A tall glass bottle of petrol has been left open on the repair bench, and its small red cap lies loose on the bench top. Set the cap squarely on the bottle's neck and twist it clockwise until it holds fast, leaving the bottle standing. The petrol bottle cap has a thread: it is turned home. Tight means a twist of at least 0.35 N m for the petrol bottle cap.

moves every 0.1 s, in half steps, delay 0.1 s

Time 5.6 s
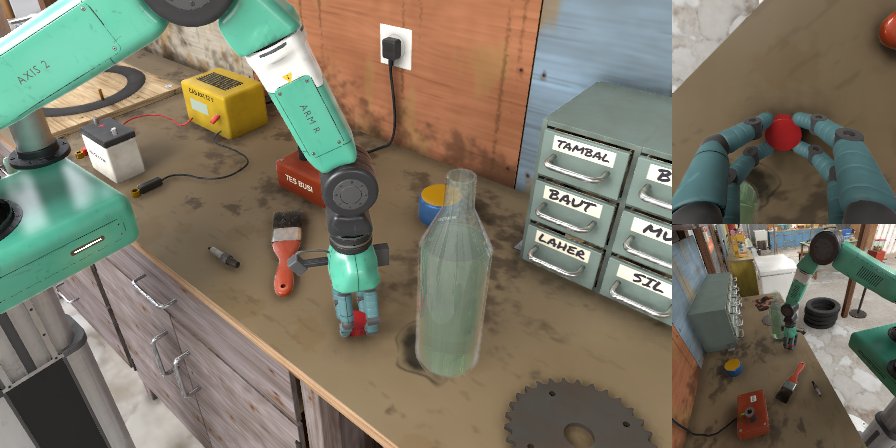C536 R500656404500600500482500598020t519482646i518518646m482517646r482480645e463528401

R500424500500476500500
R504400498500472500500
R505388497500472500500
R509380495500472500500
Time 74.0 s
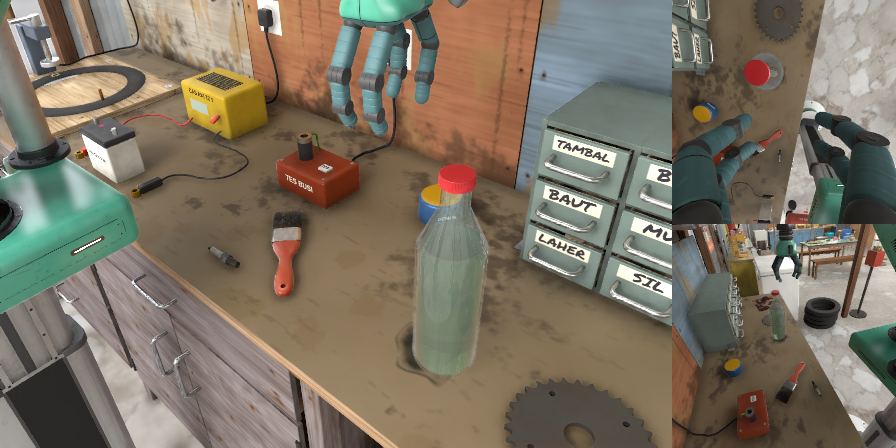C536 R511563389500600500442500419070t519457647i518543647m482543646r482457646e436495392

hold
hold
hold
hold
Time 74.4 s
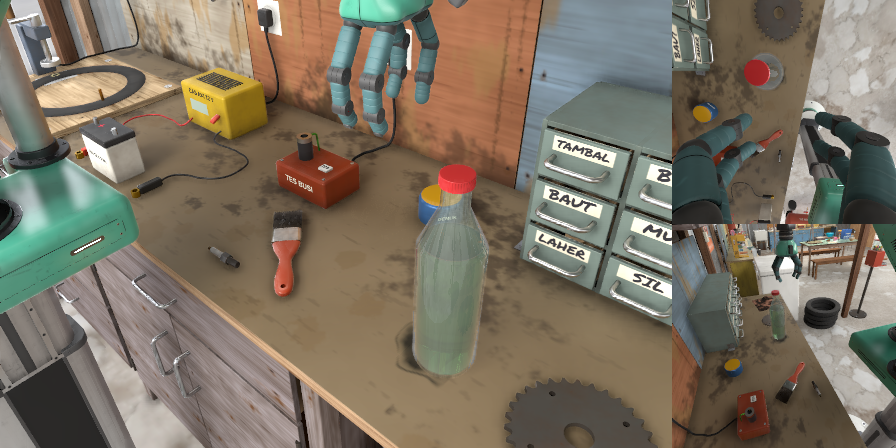C536 R511563389500600500442500419070t519457647i518543647m482543646r482457646e436495392

hold
hold
hold
hold
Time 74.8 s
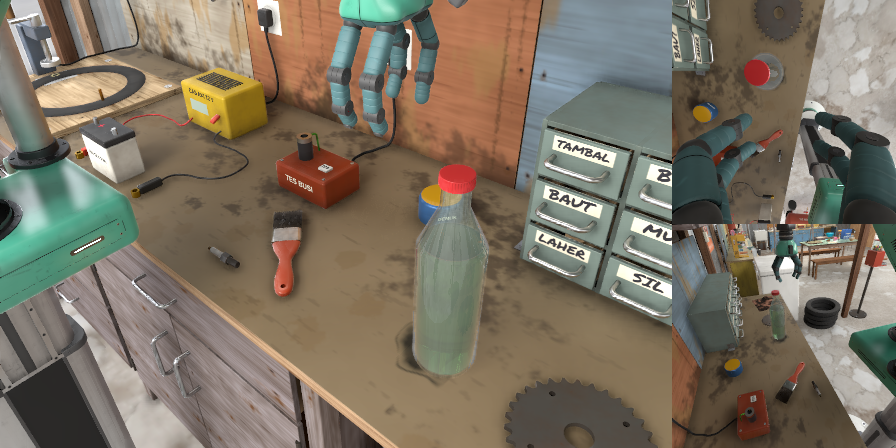C536 R511563389500600500442500419070t519457647i518543647m482543646r482457646e436495392

done
